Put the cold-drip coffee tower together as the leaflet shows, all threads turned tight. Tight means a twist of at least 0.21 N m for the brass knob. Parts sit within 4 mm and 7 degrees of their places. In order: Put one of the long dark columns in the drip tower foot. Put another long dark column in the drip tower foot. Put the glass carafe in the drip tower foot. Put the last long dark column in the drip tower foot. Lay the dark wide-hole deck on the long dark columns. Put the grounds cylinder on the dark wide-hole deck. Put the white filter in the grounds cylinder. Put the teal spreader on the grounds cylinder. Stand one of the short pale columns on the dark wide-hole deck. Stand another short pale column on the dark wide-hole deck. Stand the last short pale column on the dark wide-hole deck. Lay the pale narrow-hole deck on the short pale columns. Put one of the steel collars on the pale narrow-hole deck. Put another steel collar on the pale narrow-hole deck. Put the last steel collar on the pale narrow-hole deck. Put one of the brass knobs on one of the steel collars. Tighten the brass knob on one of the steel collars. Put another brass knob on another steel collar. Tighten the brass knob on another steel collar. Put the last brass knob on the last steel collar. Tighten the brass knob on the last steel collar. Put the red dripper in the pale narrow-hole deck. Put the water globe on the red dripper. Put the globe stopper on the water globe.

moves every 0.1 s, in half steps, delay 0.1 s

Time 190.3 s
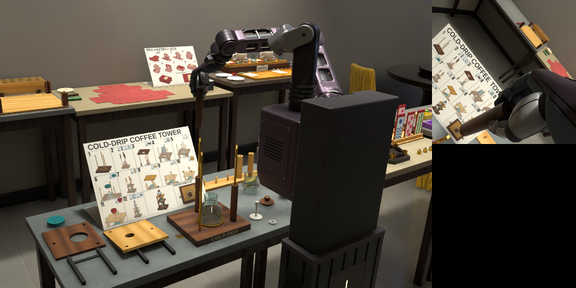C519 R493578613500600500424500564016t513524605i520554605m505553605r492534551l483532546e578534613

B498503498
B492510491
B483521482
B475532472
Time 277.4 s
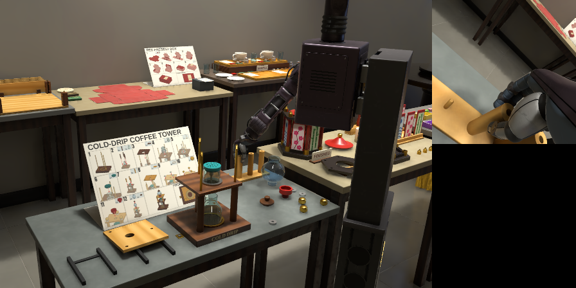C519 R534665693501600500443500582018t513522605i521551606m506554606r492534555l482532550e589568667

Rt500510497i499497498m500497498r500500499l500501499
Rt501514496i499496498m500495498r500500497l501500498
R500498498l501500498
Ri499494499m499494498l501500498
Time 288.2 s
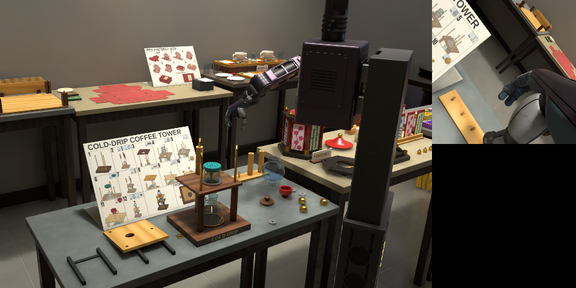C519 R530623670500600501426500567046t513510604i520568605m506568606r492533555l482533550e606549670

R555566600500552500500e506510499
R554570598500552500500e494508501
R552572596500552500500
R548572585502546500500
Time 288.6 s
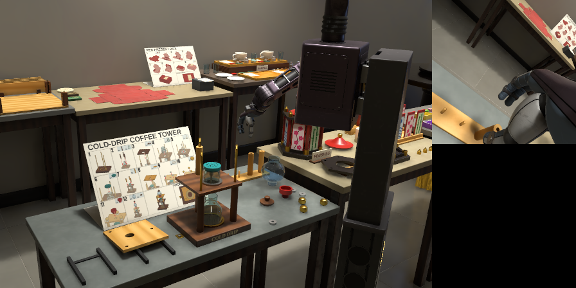C519 R540635688500600500451500587046t513510604i520568605m506568606r492533555l482533550e607550670

R541572570502538500500
R529564548500526500500
R515554526500514500500
R503536508502506500500
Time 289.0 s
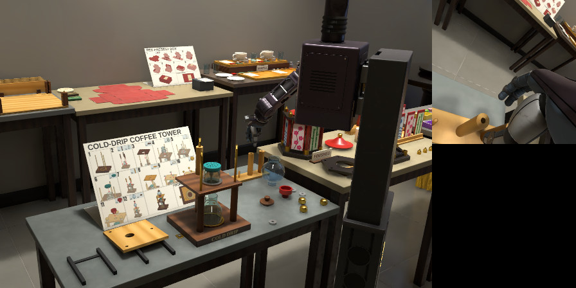C519 R548649701500600500474500596046t513510604i520568605m506568606r492533555l482533550e601556670

R500516500
hold
hold
R497526496t500505500i500495500m500494499
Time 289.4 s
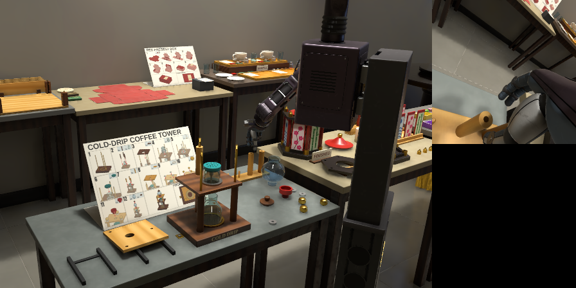C519 R548653702500600500475500597046t513510604i520568605m506568606r492533555l482533550e598559669

R495552497
R495562497t500505500i500495500m500495500
R498550498t500504500i500495500m500495500
R500530498t500504500i500495500m500495500e479518494
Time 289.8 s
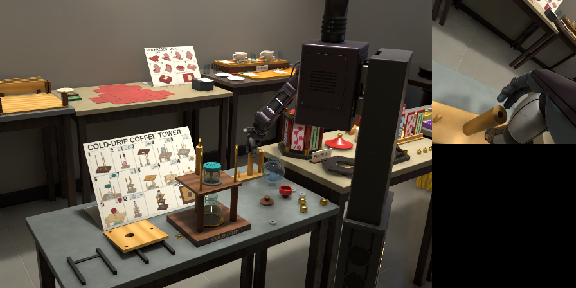C519 R547663702500600500475500597034t513515605i520562605m505562605r492533555l482533550e593566668

Rt500504500i500496500m500495500
Rt500504500i500496500m500495500
Rt500504500i500496500m500495500
R502498498t500505500i500496500m500495500
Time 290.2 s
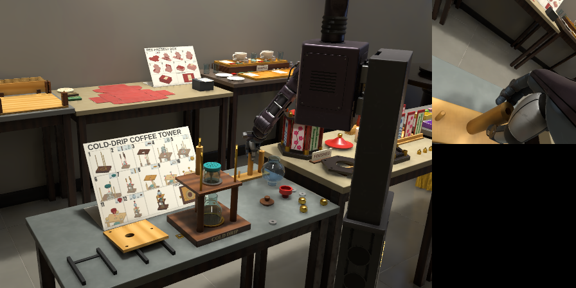C519 R547665702500600500475500597025t513519605i520558605m505556605r492533555l482533550e591566667

Rt500505500i500496500m500495500
Rt500505500i500496500m500499500
Rt499500500i500495500
Rt500502499i500499500m500498499
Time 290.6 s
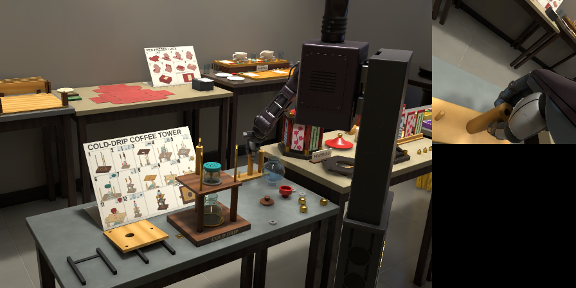C519 R547665702500600501475500597019t513522605i520553606m506554606r492533555l482533550e591566667

Rt500507498i499499499m500495498l501500499
Rt501512497i499497499m500494498r500500498l501500498
Rt501510498i499497499m499495498
Rr500500497l500500498
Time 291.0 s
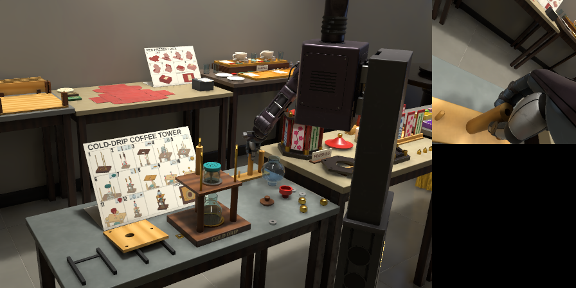C519 R547665702500600500475500597017t513523604i520553605m506553605r492533554l482533549e591566667

Rt500508498l501500498
Rr500500499
Rl501499499
Rl500499499
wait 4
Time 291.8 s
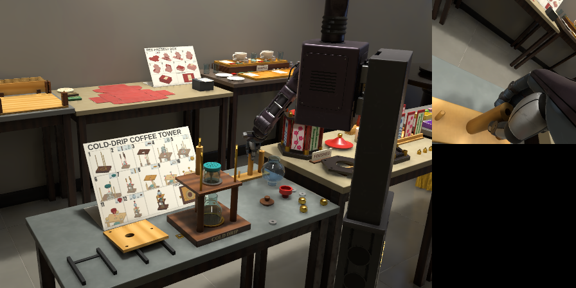C519 R547665702500600500475500597017t513523604i520553605m505553605r492533552l482532546e591566667

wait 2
R500470498
R500440498
R499420494500496500500
R497412484500490500500
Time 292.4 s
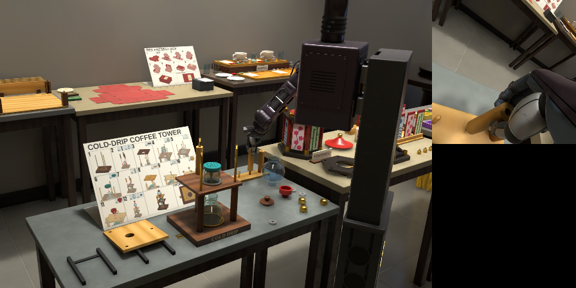C519 R547655702500600501474500597017t513523604i520553605m505553605r492533552l482532546e597560669

R493410461500474500500
R486410435500456500500
R481418420500444500500
R480426414498438500500
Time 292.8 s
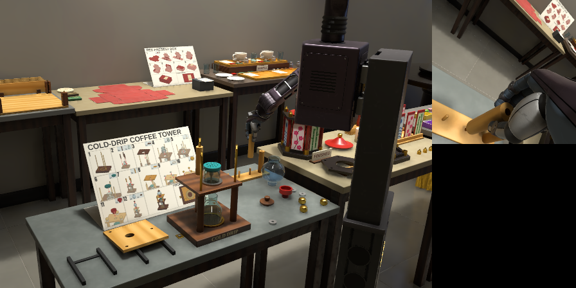C519 R545637691500600501450499587017t513523604i520553605m505553605r492533552l482532546e610552669

R480434412498438500500
R480438412498438500500
R480442412500438500500
R480442412500436500500
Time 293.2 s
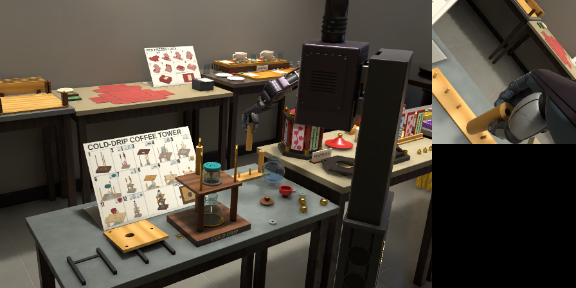C519 R541624673500600501418500557017t513523604i520553605m505553605r492533552l482532546e619548667

R478446412498438500500
R478446412498438500500
R478448412498438500500
R478450412500438500500
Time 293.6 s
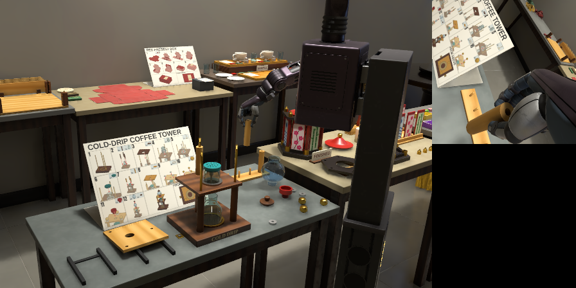C519 R537613656500600501402499518017t513523604i520553605m505553605r492533552l482532546e622547666

R480452410500438500500
R480452412500438498500
R478454412498438498500e460486513
R478456412498438500500
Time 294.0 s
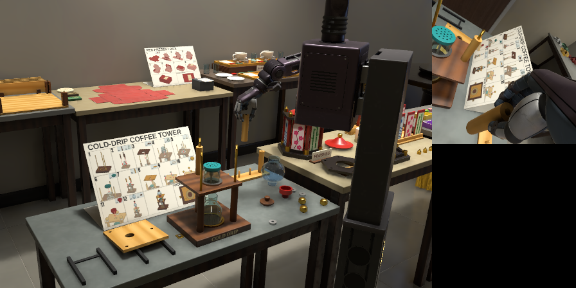C519 R533604638500600501403500474017t513523604i520553605m505553605r492533552l482532546e616546668

R478456412498438500500
R480458412500438500500
R480458412500438500500
R480460412500438500500
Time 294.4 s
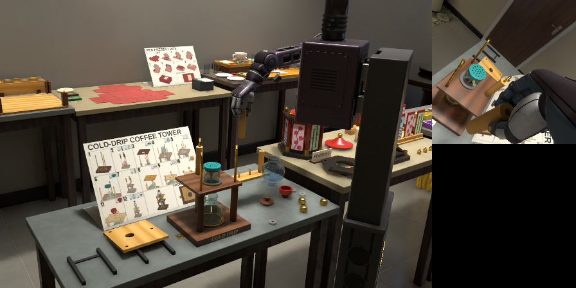C519 R530596623500600500420500440017t513523604i520553605m505553605r492533552l482532546e607544670

R480462414500438500500
R480464414500440500500e401452491
R480466412498440498500
R478470414500442500500
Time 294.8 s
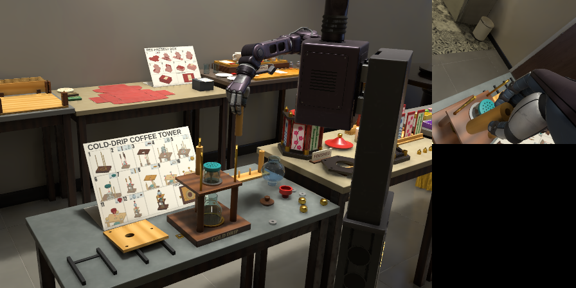C519 R525588604500600500457500410017t513523604i520553605m505553605r492533552l482532546e582536669

R483480420498444500500
R486494433498452500500
R492512457500470500500
R496526476500486500500
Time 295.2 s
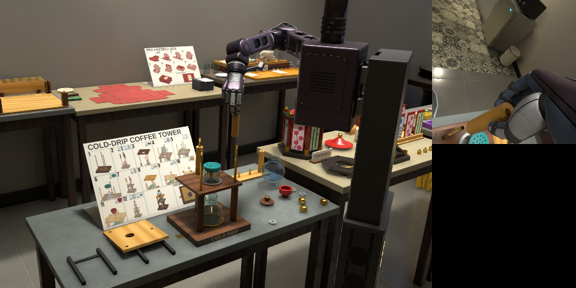C519 R522586591500600500489500401017t513523604i520553605m505553605r492533552l482532546e565535664

R501522492
hold
R502500498500500500500
hold
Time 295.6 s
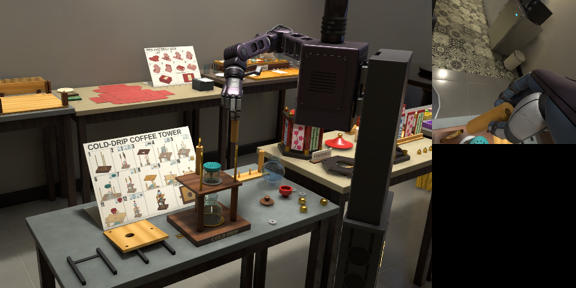C519 R522589590500600500491500400017t513523604i520553605m505553605r492533552l482532546e564537664

hold
R502500500
R505502503
R507504505
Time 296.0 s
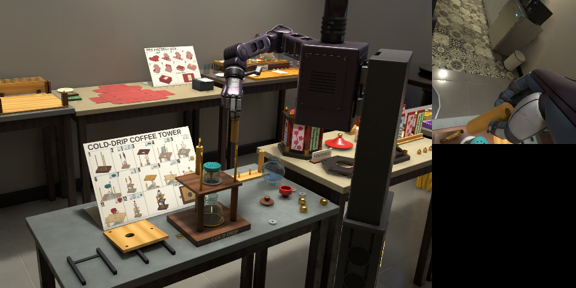C519 R523589590500600500491500400017t513523604i520553605m505553605r492533552l482532546e564537664

R509504506
R509502504
R509502504
R507504503
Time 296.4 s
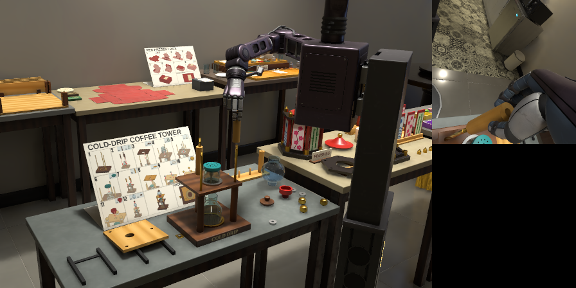C519 R524590592500600500491500400017t513523604i520553605m505553605r492533552l482532546e566538665

R504506501
R502508500
R500508498e500498500
R499508496
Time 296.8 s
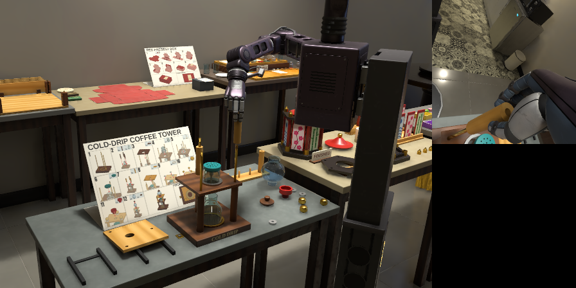C519 R525591593500600500491500400017t513523604i520553605m505553605r492533552l482532546e567538665

R499508496
R500510498
R500510498
R502510498
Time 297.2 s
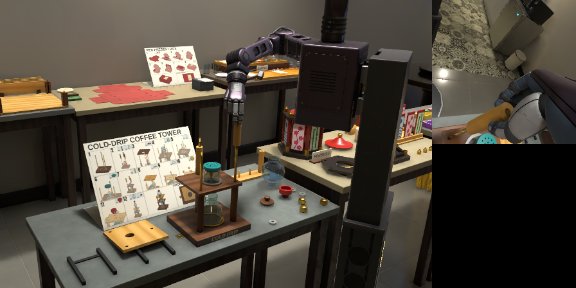C519 R525593593500600500491500400017t513523604i520553605m505553605r492533552l482532546e567539665

R501510496
R502510498
R500510498
R500508498
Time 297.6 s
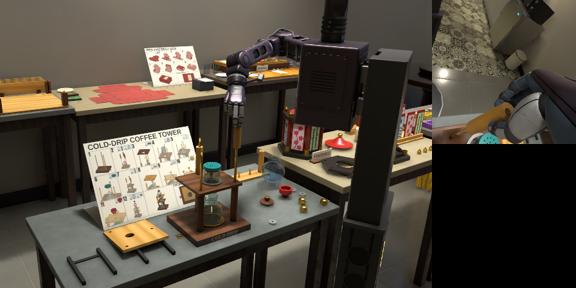C519 R525595593500600500491500400017t513523604i520553605m505553605r492533552l482532546e567540665

hold
hold
hold
R501524496t500504499i500498499m501498499r500501503l500501504
R503550495502500502500t500509498i500496499m500496498r500501501l500501502
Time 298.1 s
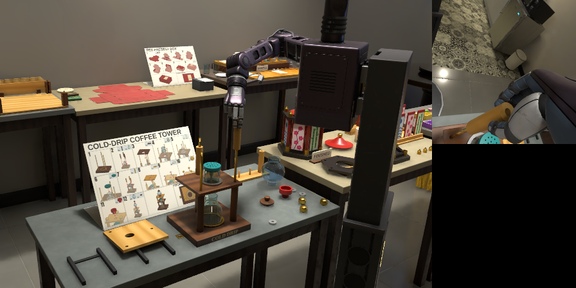C519 R525596593500600500491500400017t513523604i520553605m505553605r492533552l482532546e566541665

R503574495r500501498l500501499
R502580498t500510497m500495498r500500498e491536496
R500580498t500511497i499496499r500500498e491536496
R500572498t501511497i499495499m500494498r500500498l501501498e493536495
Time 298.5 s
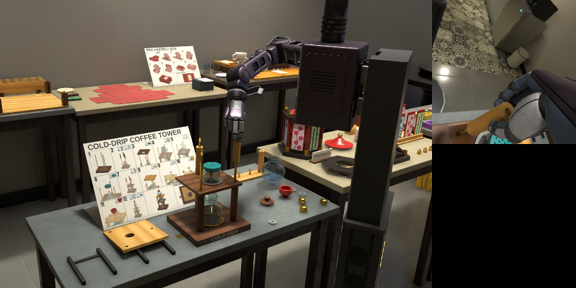C519 R525611592500600500491500400017t513524604i520553605m505553605r492534552l482533546e564549664

R502560498e495532495
R502546498r500500498l500501498
R502534498
R502524498r500501498
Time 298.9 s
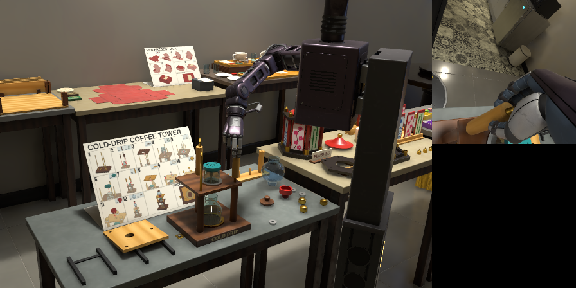C519 R525623592499600500491500400016t513524604i520552605m505553605r492534549l482534544e563554663

R500514498
hold
hold
Rr499501499l500501499
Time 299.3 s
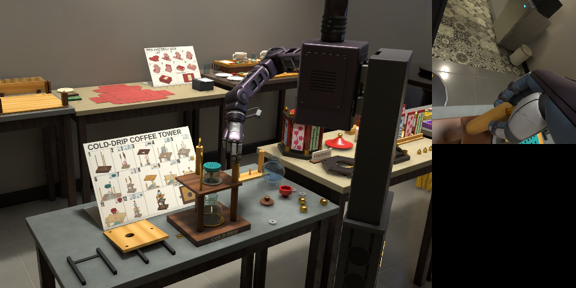C519 R525625592499600500491500400016t513524604i520552605m505553605r492535548l482534543e563555663

hold
Rt501505499i499498499m500497499
R502500498500502500500t499500500i500499500m500499500r501499501l500499501
Rt500498500i500502500m500502500
R502500498500502500500t500496500i500504500m500504500
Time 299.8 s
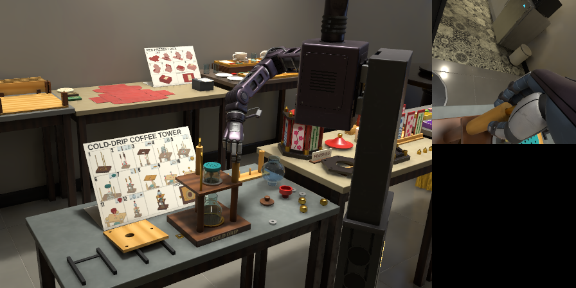C519 R525625592499600500490500400018t513522605i520553606m505554606r492535548l482534543e563555663

Rt500490500i500513500m500512500r500500502l500500501
Rt500488500i500514500m500513500l500500501
Rt500492500r499499505l501499504
hold
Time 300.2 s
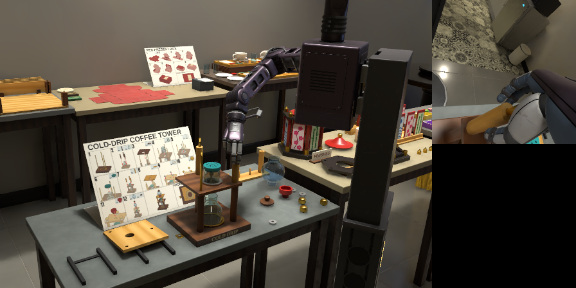C519 R525625592499600500490500401043t513511605i520567606m505567606r492535551l482534545e563555663

Rr500499504l500500503
R499494496t500499500i500501500m500501500r500500502l500500501
R499470496r500500502l500500501
R500442498l500500501
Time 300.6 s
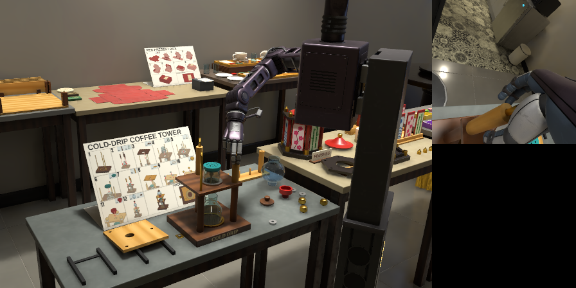C519 R525623592499600500490500401046t513510605i520569605m505569606r492534555l482533548e563554663

R500420500l500500501
R502414500500502500500l500500501
R507428515500512500500e533456516
R512448534500526500500e557464522
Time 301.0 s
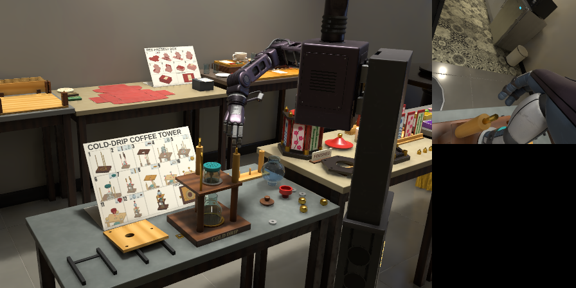C519 R525607594499600501487500401046t513510605i520569606m505569606r492534556l482533550e567546665

R519476558500544500500
R523494573500556500500
R527506582500562500500
R525512585500562500500
